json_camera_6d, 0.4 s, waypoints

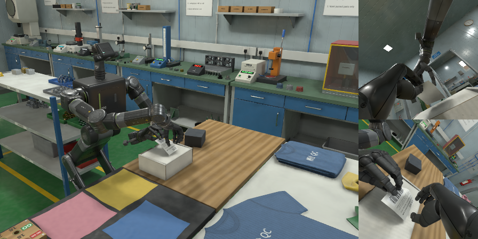R -38 119 1570, 6 94 34, 60 -31 74, 34, tips 15 22 124, 21 71 125, 4 71 126, -13 72 121, -28 74 110. L -105 104 1618, 77 42 -48, -17 86 48, 0, tips 15 -42 124, 22 -52 125, 4 -55 125, -13 -49 122, -28 -50 109. Base. Camera 1659, 1 -93 -36
{"right": {"position": [-0.038, 0.119, 1.570], "rotation": [-0.794, -0.162, 0.585, 0.604, -0.307, 0.735], "gripper": 0.034, "thumb": [0.015, 0.022, 0.124], "index": [0.021, 0.071, 0.125], "middle": [0.004, 0.071, 0.126], "ring": [-0.013, 0.072, 0.121], "little": [-0.028, 0.074, 0.110]}, "left": {"position": [-0.105, 0.104, 1.618], "rotation": [-0.612, 0.287, -0.737, -0.170, 0.863, 0.476], "gripper": 0.000, "thumb": [0.015, -0.042, 0.124], "index": [0.022, -0.052, 0.125], "middle": [0.004, -0.055, 0.125], "ring": [-0.013, -0.049, 0.122], "little": [-0.028, -0.050, 0.109]}, "base": [0.000, 0.000, 0.000]}

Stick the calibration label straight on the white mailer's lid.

{"right": {"position": [-0.038, 0.119, 1.570], "rotation": [-0.794, -0.162, 0.585, 0.604, -0.307, 0.735], "gripper": 0.034, "thumb": [0.015, 0.022, 0.124], "index": [0.021, 0.072, 0.125], "middle": [0.004, 0.071, 0.126], "ring": [-0.013, 0.072, 0.121], "little": [-0.028, 0.074, 0.110]}, "left": {"position": [-0.102, 0.105, 1.615], "rotation": [-0.613, 0.283, -0.738, -0.169, 0.865, 0.472], "gripper": 0.000, "thumb": [0.017, -0.051, 0.121], "index": [0.020, -0.046, 0.124], "middle": [0.004, -0.052, 0.123], "ring": [-0.013, -0.049, 0.122], "little": [-0.027, -0.050, 0.109]}, "base": [0.000, 0.000, 0.000]}
